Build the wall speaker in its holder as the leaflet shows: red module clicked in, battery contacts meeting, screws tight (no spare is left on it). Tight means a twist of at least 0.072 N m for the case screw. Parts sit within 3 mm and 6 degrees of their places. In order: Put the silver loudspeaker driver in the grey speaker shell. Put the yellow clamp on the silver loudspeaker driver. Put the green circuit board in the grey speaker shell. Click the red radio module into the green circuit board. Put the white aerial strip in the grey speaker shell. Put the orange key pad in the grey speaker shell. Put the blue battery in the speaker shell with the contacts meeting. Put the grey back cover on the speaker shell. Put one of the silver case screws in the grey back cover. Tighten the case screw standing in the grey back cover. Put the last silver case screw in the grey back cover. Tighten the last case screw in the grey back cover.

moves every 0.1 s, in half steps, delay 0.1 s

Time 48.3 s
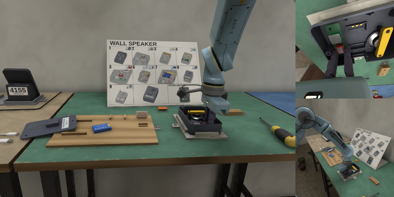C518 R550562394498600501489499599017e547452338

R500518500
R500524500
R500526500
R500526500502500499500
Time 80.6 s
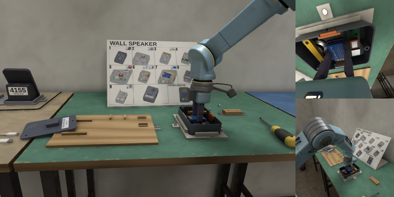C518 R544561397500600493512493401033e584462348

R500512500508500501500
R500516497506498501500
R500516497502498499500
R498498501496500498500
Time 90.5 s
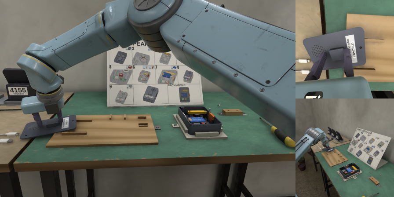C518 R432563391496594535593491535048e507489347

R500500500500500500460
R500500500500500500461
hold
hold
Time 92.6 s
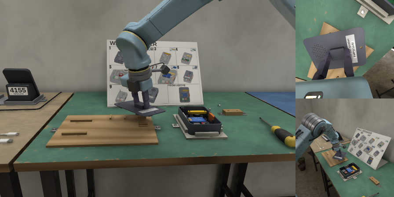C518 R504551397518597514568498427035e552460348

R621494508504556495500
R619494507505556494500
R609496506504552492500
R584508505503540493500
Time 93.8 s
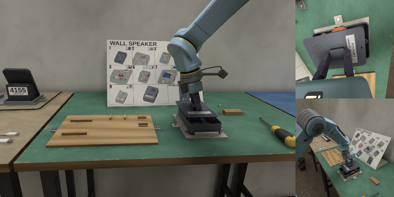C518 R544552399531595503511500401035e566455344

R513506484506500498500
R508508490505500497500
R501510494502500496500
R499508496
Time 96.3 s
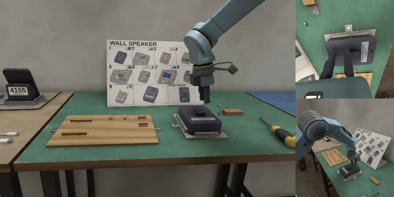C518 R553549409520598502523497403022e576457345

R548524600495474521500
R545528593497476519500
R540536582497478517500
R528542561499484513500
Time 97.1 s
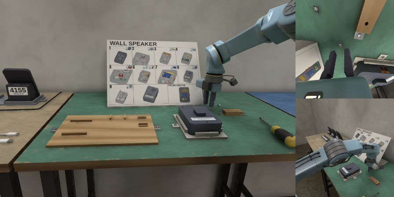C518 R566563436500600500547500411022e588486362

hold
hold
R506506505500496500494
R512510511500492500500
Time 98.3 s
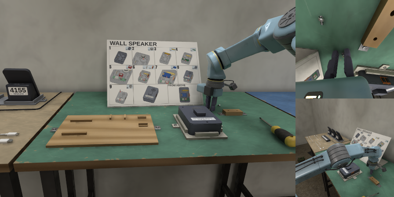C518 R568569439500600500552500415016e588492364

R500500500500500500484
hold
hold
hold
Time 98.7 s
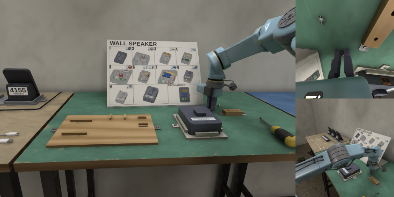C518 R568569439500600500552500415008e588492365

hold
hold
hold
hold
R496468498502502496500
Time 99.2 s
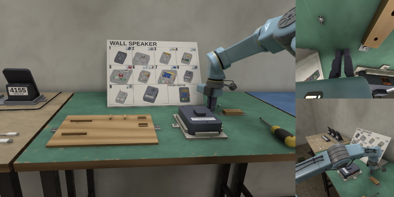C518 R568569439500600500552500415008e588492365

R489438491502504489500
R466440475505512465500
R444462459509522443500
R430470449515526431500e369444484
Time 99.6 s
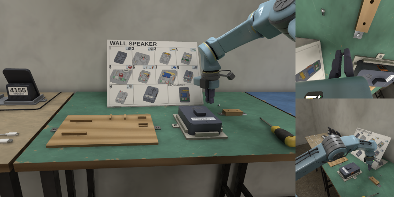C518 R563559436518598502546494411008e582483362

R432470448518526429500e365466485
R430472449521524429500e362490487
R426472447524522427500
R426470447527520427500
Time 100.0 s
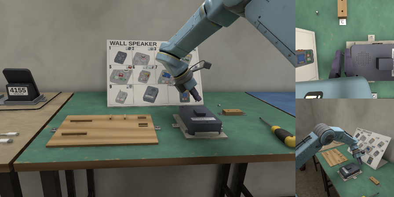C518 R548553424565575507523490403008e553474358

R435484455524514440500
R451506468518510456500
R473514482512506475500
R490510492505502489500
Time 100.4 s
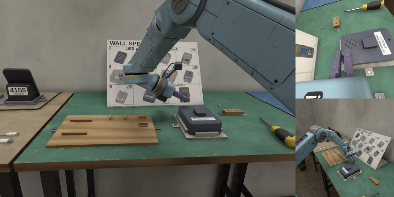C518 R536551415590543509511499401008e526481354

hold
R500502500
hold
R499502498
R499508498
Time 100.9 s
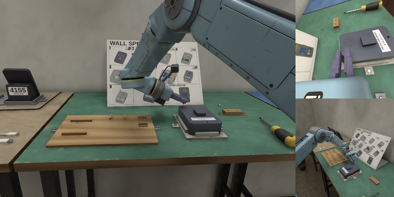C518 R536552415591541509510500401008e523483353

R499510498
R499508498
R500506500
R498508501
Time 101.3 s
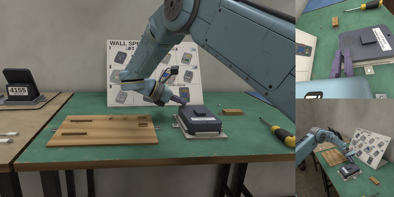C518 R535553414591541509510500401008e523484354

R500508500
R500508500
R500508500
hold
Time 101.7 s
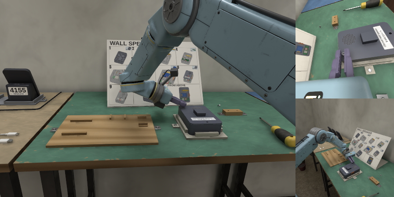C518 R535555414591541509510500401008e523485354

hold
R499500498500500500510
R500498497498500501507
R500492497487494509500
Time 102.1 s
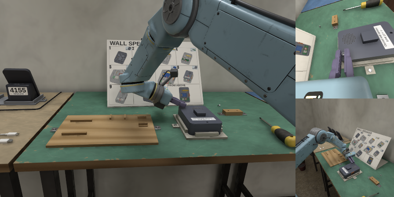C518 R535555414591541509510500401010e523485354

R503486500474486518500e540466501
R504492502459476531500
R504500502447468542500
R501504502444458546500
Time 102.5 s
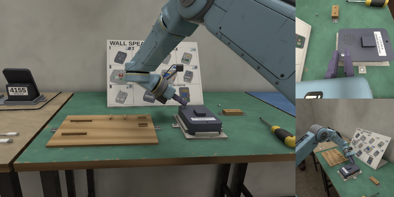C518 R536554414581558509526479406015e531479355

R501504502447452547500
R501504502453448548500
R501504502456444548500
R498504501463442548500e600488503
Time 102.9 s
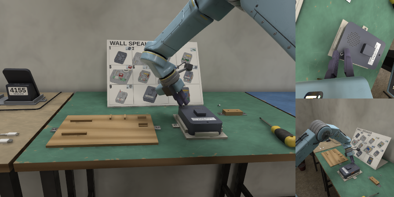C518 R536554415553585506567463436015e548470355

R498504501468438549500
R501500502476436549500
R498500501482440547500
R498500501488452538500
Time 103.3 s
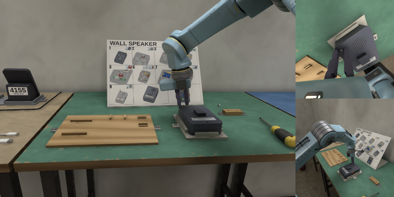C518 R536554415517598503597483482015e569469355

R500502503495466528500
R498500501499482516500
hold
hold
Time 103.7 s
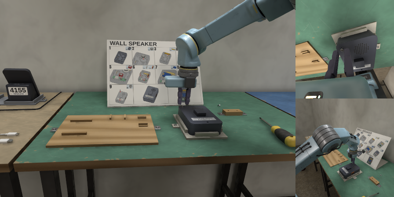C518 R536554415500600501600500504015e581471355

R500502500
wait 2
R498506501
R498512501499500498497
R498510501499500498497
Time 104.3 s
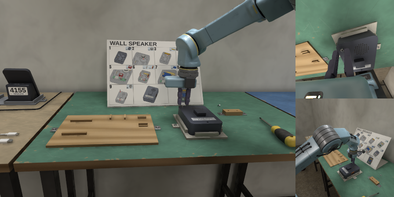C518 R535554415500600500600500504015e581471355

R497506500500508500496
R496502498500542500500e485490496
R498502497500580500497
R498502497500598500500
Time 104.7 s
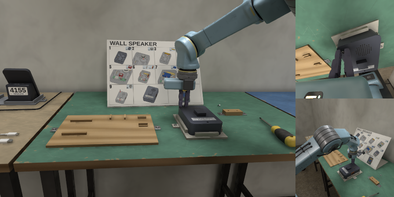C518 R535556415500600500600500491008e579471356

R498502497500602500500
R498502497502604499500
R496502498502606499500
R496502498502606499500
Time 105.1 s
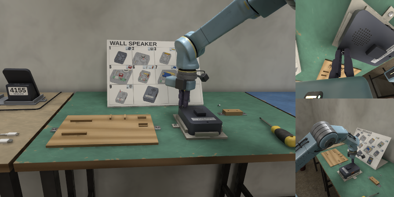C518 R534556415500600500566500424008e574468354

R494502499500608500500
R496502501500608500500
R496502501502608499500
R497502502502610499500
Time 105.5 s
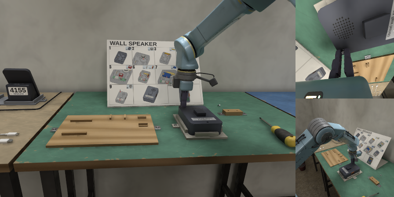C518 R534556414500600499490499401008e568465352

R497502502500608500500
R498502504500610500500
R498502504502612499500
R498502504500614497500
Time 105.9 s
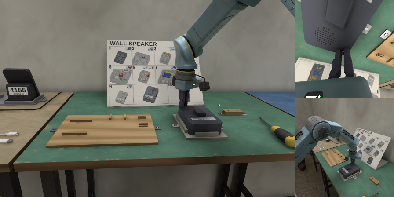C518 R533556415500600500420500440008e561463351

R501502504500614500500
R501502504500614500500
R502502503500616500500
R502502503500614500500
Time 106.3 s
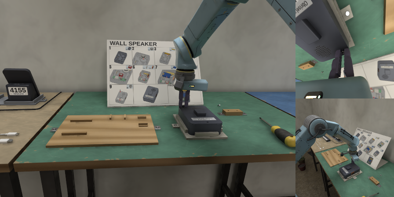C518 R533556416500600500403500523008e552462349

R502502503500614500500
R504502502500614500500e469504495
R504500502502614499500
R504500499502614499500
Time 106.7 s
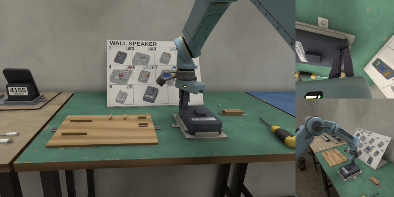C518 R533556416500600500455500589008e545463348

R504500499500614500500
R504500499500614500500
R503500498502614499500
R502500496502614499500e465508492
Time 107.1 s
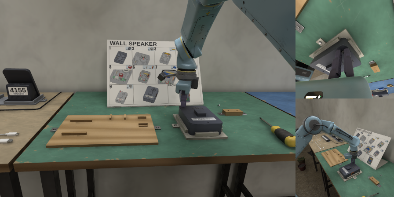C518 R534556416500600500540500592008e536464346

R505500497500616500500
R505500497500614500500
R501500494502614499500
R499500496502610499500
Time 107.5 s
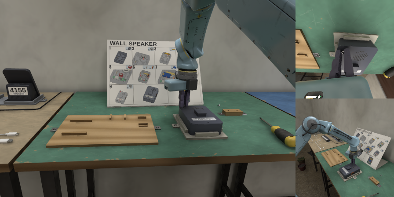C518 R535556416500600499596500528008e528467345

R499500496502588499500
R500500497502562499500
R500500497500552500500
R500500497500550500500e452534494
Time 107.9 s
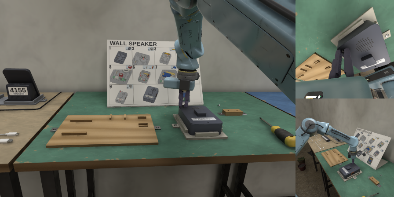C518 R535557415500600500593500462008e520471343

R499500498500538500500e442546494
R499500498502518499500
hold
hold
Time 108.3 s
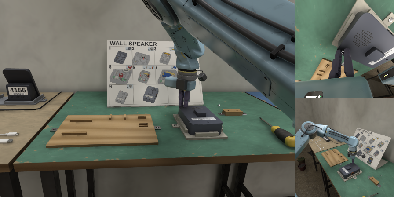C518 R534557415500600500579500438008e511477342

hold
R503500500497450500505
R506500501497402500500
R505500504498386501500
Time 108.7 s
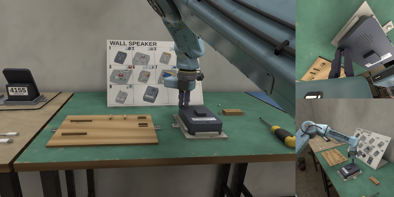C518 R535557415500600500592500460012e513476343

R500500507498384501500
R500500507500386500500
R499500506500386500500
R496500505498386501500
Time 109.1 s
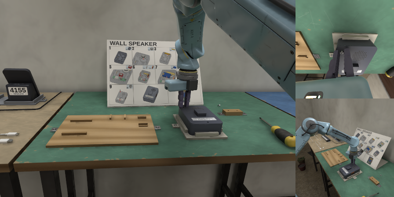C518 R535557416500600500589500545013e523470344

R495500506498386501500
R493498505498386501500
R494500502498386501500
R494500502500386500500
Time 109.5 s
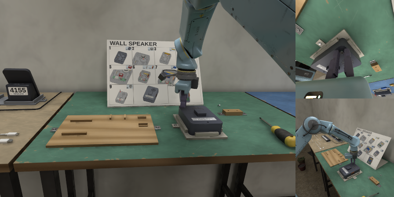C518 R534557417500600500523500597013e532466346

R493500500500384500500
R493502497497386500500
R495500496497386500500
R494500495500386500500
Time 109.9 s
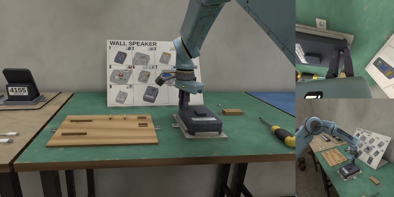C518 R533557417500600499441501581013e540464347

R495500493500386500500
R498502494498386501500
R500500493498384501500
R503500493500386500500
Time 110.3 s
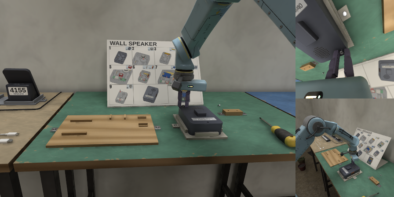C518 R532557416500600500400500506013e548463349

R501500494500386500500
R501500494498386501500
R503500493498386501500
R507500495500388500500
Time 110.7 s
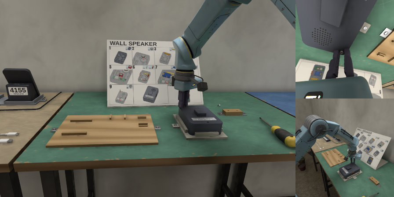C518 R532556414500600499432500427013e556462350

R506500498500390500500
R506500498500390500500
R507502500498392501500
R506502501498394501500
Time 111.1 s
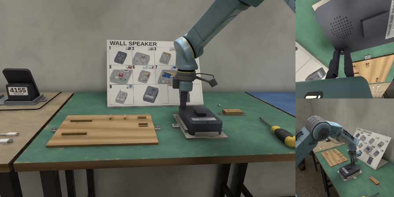C518 R534556414500600500508500400013e563463351

R505500504500394500500
R505498504500396500500
R505500504498396501500
R503502505498394501500e534518510
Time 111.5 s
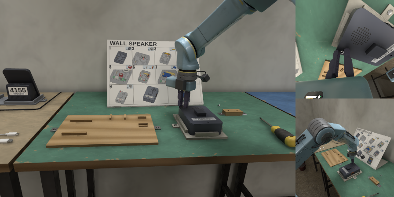C518 R535556414500600500577500436013e570465352

R499500506500396500500
R496500505500408500500e535526515
R498500504498450501500
R501502502498484501500
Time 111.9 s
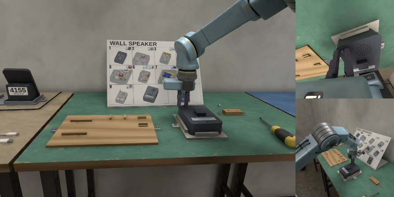C518 R535556415500600500600500502013e577470355

hold
hold
R499498498500544500495
R498498497500586500500
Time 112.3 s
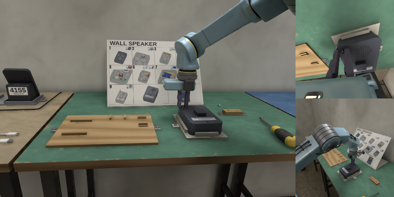C518 R535557415500600499600500501013e578471356

R498498497503602500500
R498500497502602499500
R496500498500604500500
R496500498500604500500e479490495
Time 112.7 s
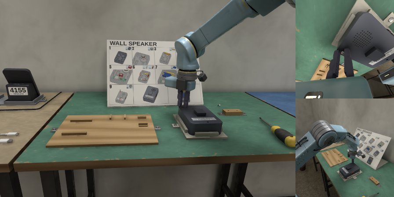C518 R535556415500600500572500431009e574467354

R496500498502606499497
R496500498502608499500
R496500501500608500500
R496500501500610500500
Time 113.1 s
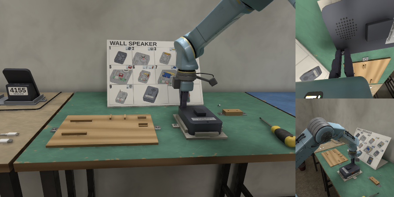C518 R534556414500600500500500400008e568465352

R497500502502610499500
R497500502502610499500
R497500502500614500500
R498500504500616500500
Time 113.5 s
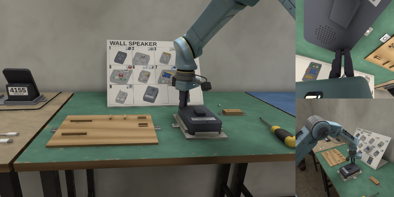C518 R533557415500600500425500434008e561463351

R500500503500614500500
R501500504500614500500e469500495
R501500504500614500500
R501500504500614497500
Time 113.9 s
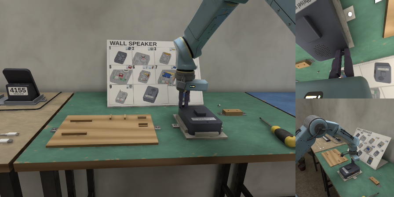C518 R533557416499600500401499515008e553462349

R502500503500614497500
R502500503500616500500
R504500502501614502500
R504500502500614500500
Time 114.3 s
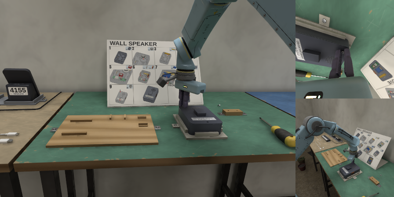C518 R533557416500600500448500585008e545463348

R504500499500614500500e469504495
R504498499502616499500
R505498497502614499500
R503500498500614500500
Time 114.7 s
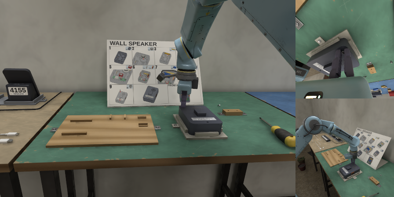C518 R534557416500600500532500595008e537464347

R503500498500614500500
R503500498502614499500
R502498496502612499500
R502500496502614499500
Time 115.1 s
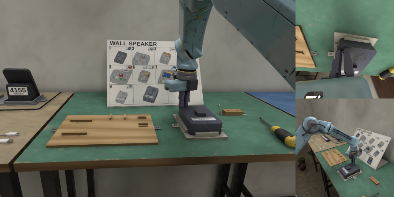C518 R535557416500600500593500536008e528467345

R499500496502608499500e463518492
R499498496502584499500
R500498497502564499500
R499500498500554500500
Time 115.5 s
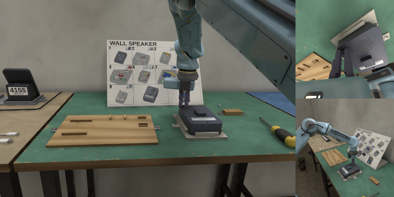C518 R535557415500600500594500466008e520471343

R499502498500550500500e459534497
R499498498500536500500e452538494
hold
hold
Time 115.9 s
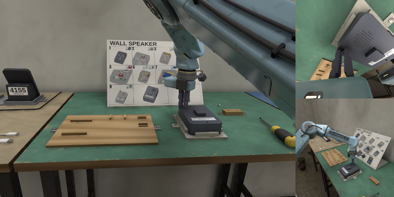C518 R534557415500600500579500439008e512477343

R500500500500500500500
R500500500500500500505
R503500500500470500500
R506500501500422500500
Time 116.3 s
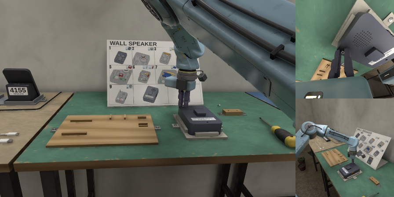C518 R534557415500600500580500441013e511477343

R507500503500392500500
R503500505500386500500
R500500507498384501500
R499500508498384501500
